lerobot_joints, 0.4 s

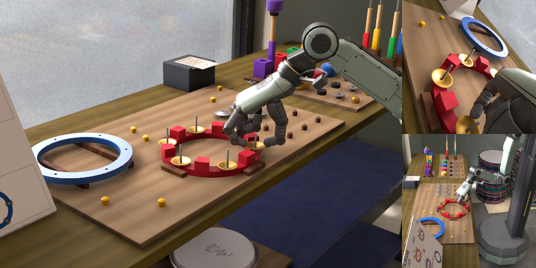R joints -25 -3 125 6 -85 -9, 462 228 817, -1 0 -100, 81 59 0, 20, tips 23 29 129, 23 83 130, 8 54 78, -13 51 70. Torso joints 595. Camera -97 1175 1320, 55 -74 -40, -80 -60 1
{"j1.pos": -25.4, "j2.pos": -3.0, "j3.pos": 124.7, "j4.pos": 6.5, "j5.pos": -85.5, "j6.pos": -8.9, "grip.pos": 17, "thumb_x.pos": 22.5, "thumb_y.pos": 29.4, "thumb_z.pos": 128.6, "index_x.pos": 23.1, "index_y.pos": 82.7, "index_z.pos": 130.3, "middle_x.pos": 7.9, "middle_y.pos": 53.6, "middle_z.pos": 78.4, "ring_x.pos": -13.2, "ring_y.pos": 51.1, "ring_z.pos": 70.2, "t1.pos": 594.5}

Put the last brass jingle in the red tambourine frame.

{"j1.pos": -25.4, "j2.pos": -3.7, "j3.pos": 123.6, "j4.pos": 6.4, "j5.pos": -83.6, "j6.pos": -9.1, "grip.pos": 14, "thumb_x.pos": 22.1, "thumb_y.pos": 30.9, "thumb_z.pos": 127.5, "index_x.pos": 23.5, "index_y.pos": 79.5, "index_z.pos": 129.6, "middle_x.pos": 7.9, "middle_y.pos": 53.6, "middle_z.pos": 78.3, "ring_x.pos": -13.2, "ring_y.pos": 51.2, "ring_z.pos": 70.2, "t1.pos": 594.6}
